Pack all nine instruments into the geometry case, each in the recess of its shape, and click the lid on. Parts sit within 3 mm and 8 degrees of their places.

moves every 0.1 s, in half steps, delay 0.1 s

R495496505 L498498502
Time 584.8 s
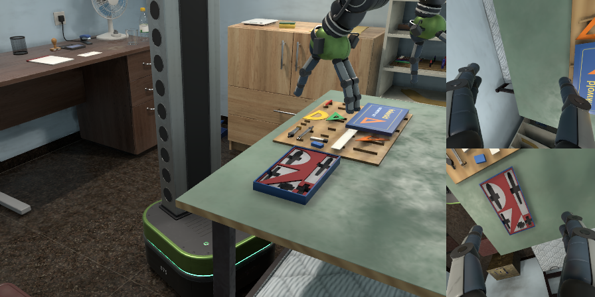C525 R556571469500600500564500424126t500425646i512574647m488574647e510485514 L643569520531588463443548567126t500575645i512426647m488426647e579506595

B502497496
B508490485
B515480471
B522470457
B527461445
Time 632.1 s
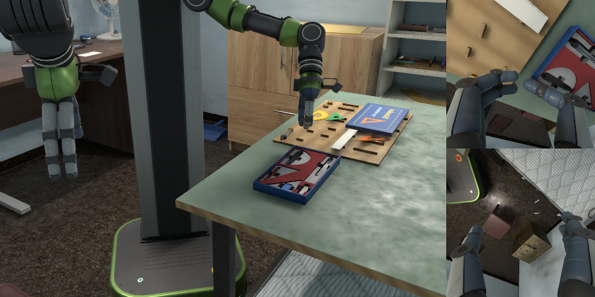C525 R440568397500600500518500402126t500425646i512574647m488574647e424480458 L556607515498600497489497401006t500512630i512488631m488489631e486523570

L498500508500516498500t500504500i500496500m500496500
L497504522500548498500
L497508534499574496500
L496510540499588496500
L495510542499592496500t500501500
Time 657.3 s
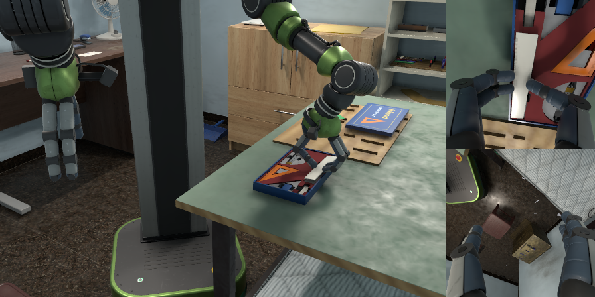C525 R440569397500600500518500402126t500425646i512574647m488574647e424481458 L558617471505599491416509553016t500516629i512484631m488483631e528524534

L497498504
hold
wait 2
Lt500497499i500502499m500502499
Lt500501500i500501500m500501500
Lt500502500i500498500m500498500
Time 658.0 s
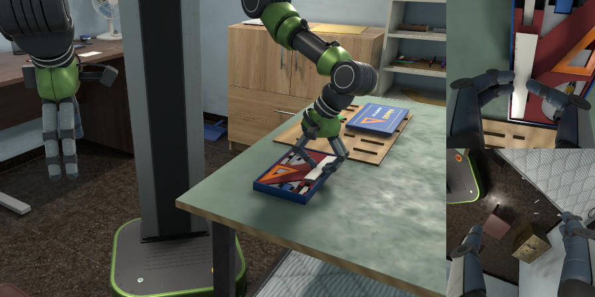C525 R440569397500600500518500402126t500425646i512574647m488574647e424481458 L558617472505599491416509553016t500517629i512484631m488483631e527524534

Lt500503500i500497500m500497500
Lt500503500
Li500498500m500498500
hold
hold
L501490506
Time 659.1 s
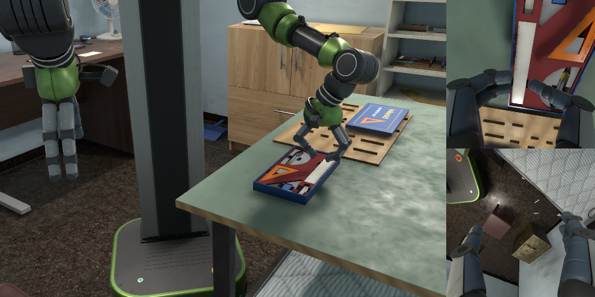C525 R440569397500600500518500402126t500425646i512574647m488574647e424481458 L561610479505599491413509549023t500521630i512480631m488480631e524526542

L540476613502474500500
L545488626500470498500
L549494635501466496500
L550498639501464494500
L550500639502464492500
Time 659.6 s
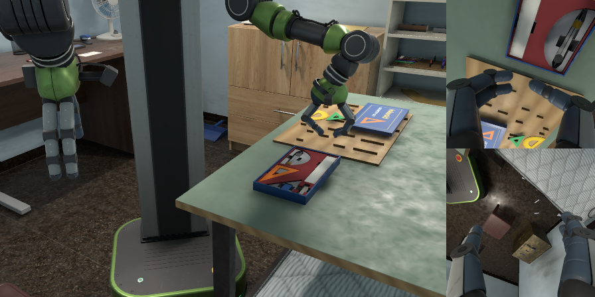C525 R440568397500600500518500402126t500425646i512574647m488574647e424481458 L571607506508599492405510529023t500521630i512480631m488480631e516528555

L550500639504464493500
L550500641504464493500
L550500641505464495500
L550500639505464495500
L552500640505464495500
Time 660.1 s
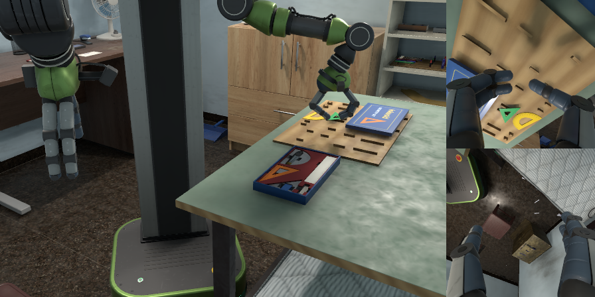C525 R440568397500600500518500402126t500425646i512574647m488574647e424481458 L582607536513599496401513502023t500521630i512480631m488480631e511528557

L550504633504466499500
L547512624504470501500
L542522611503476507500
L539532598501482513500
L528532573501488515500
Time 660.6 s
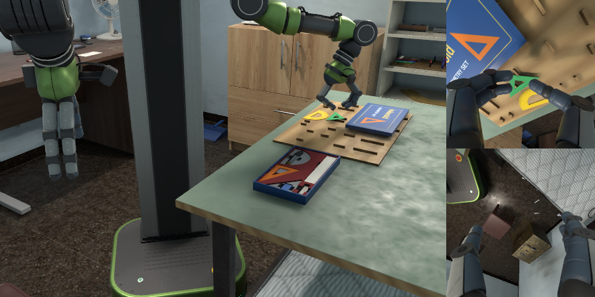C525 R440568397500600500518500402126t500425646i512574647m488574647e424480458 L592610562510599500402510481023t500521630i512480631m488480631e521528558

L516520542
hold
hold
L498498502
hold
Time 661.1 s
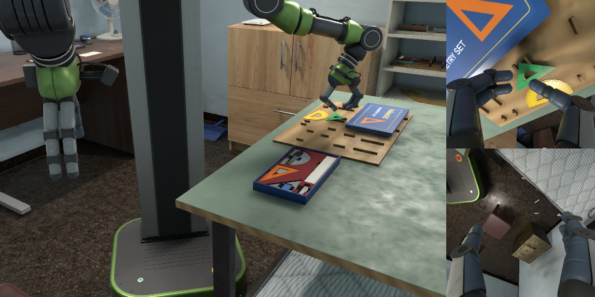C525 R440568397500600500518500402126t500425646i512574647m488574647e424480458 L594613567506600501402506479023t500521630i512480631m488480631e527527559

L500508502499500504500t500499499i500501499m500501499
L502526502498500510500t500497498i500503499m500502499
L502534502498502512500t500496500i500504500m500504500
L500530502t500499500i500501500m500501500
L498518502t500497499i500502499m500502499
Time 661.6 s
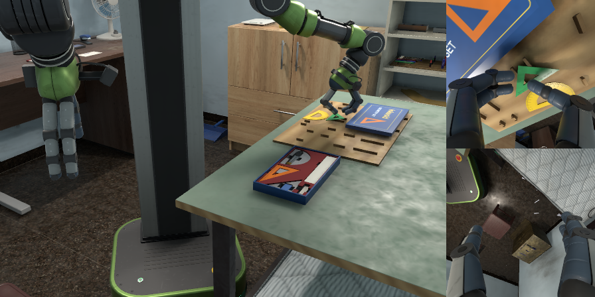C525 R440568398500600500518500402126t500425646i512574647m488574647e424480458 L594618567500600500402500479017t500518629i512483630m488483630e534526560

Lt500499500i500501500m500501500
Lt500498500i500502500m500502500
Lt500497499i500503499m500503499
Lt500496499i500504499m500504499
hold
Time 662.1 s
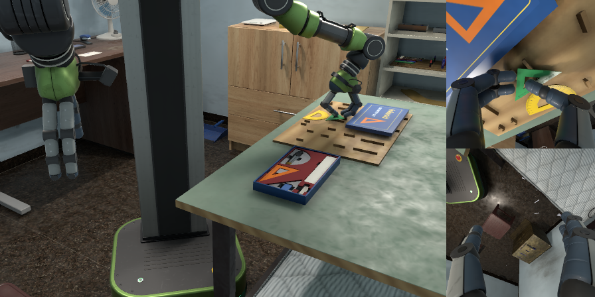C525 R440568397500600500518500402126t500425646i512574647m488574647e424480458 L594619567500600500402500480012t500515628i512486630m488485630e534525560

hold
Lt500498502i500503501m500503501
Li500503501
Lt500498502i500504501m500503501
Lt500496501i500504501m500504501
Lt500496500i500499500m500505500
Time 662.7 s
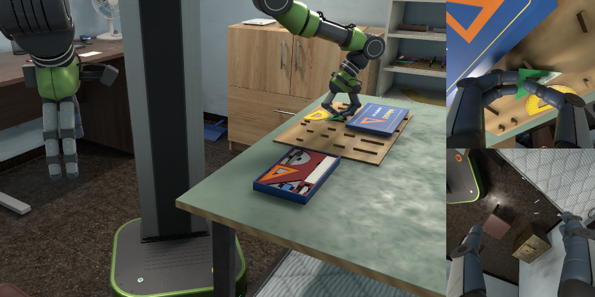C525 R440568397500600500518500402126t500425646i512574647m488574647e424480458 L594619567500600500402500480004t500511629i512490631m488490630e534525560

Lt500495500m500499500
Lt500499499i500503498m500502498
L500498502t500497497i500505498m500504497
L500494502t500496496i500507497m500507496
L500486502m500506497
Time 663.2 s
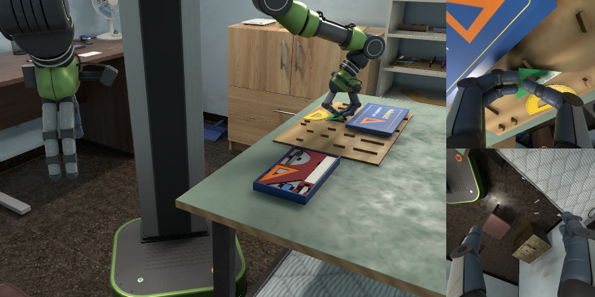C525 R440568398500600500518500402126t500425646i512574647m488574647e424480458 L594619567500600500402500480002t500510629i512490631m488490631e534525560

L498476502501500496500i500505498
L498474502t500494496m500504498
hold
hold
hold
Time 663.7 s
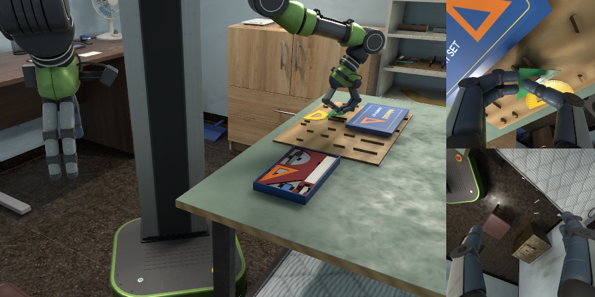C525 R440568397500600500518500402126t500425646i512574647m488574647e424480458 L594615567502600500402502480002t500510629i512491631m488491631e531526560

hold
L485478474502502488500
L469458444504506480500
L453452414503512478500
L446460397501518484500
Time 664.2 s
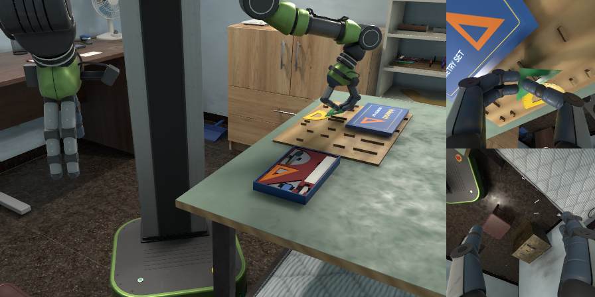C525 R440568398500600500518500402126t500425646i512574647m488574647e424480458 L590610559510599502402510483002t500510629i512491631m488491631e519528557

L441476383500522492500
L438490375500526498500
L438498368500528502500
L437500364499528506500
L435500364498528508500
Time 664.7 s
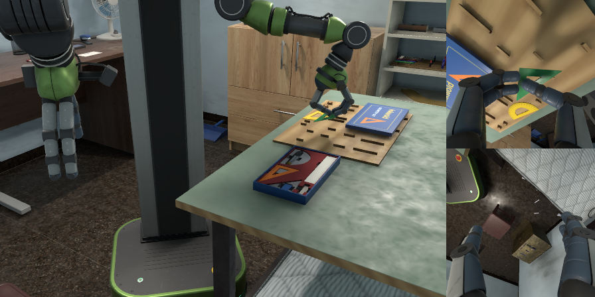C525 R440568397500600500518500402126t500425646i512574647m488574647e424480458 L579607535514599501401514499002t500510629i512491631m488491631e509528558

L433498363498530508500
L433498363498530510500
L435498362498530510500
L435500362499528512500
L435500362499528512500
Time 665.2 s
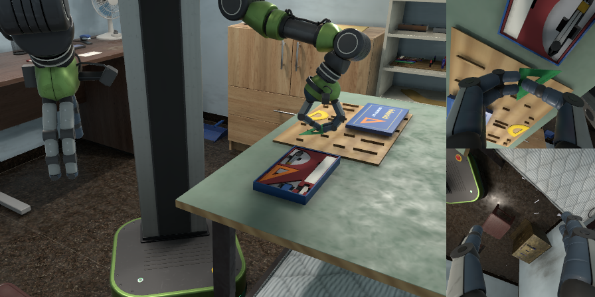C525 R440568397500600500518500402126t500425646i512574647m488574647e424481458 L564607505508600500403508521002t500510629i512491631m488491631e513528557

L435500362501528513500
L435498362502528511500
L435498362500528508500
L434502366499528506500
L440512377497524504500
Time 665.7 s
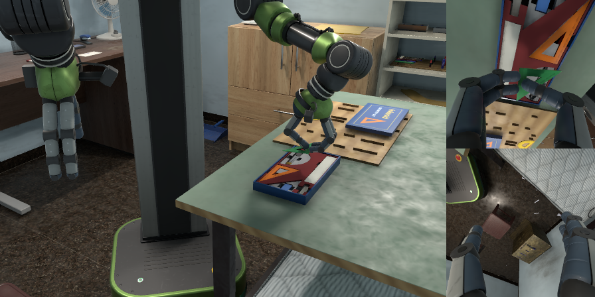C525 R440569397500600500518500402126t500425646i512574647m488574647e424481458 L549608472501600501410500543002t500510629i512491631m488491631e524525536

L447524393498520502500
L457540411498514502500
L464546427500510502500
L477534454500506502500
hold
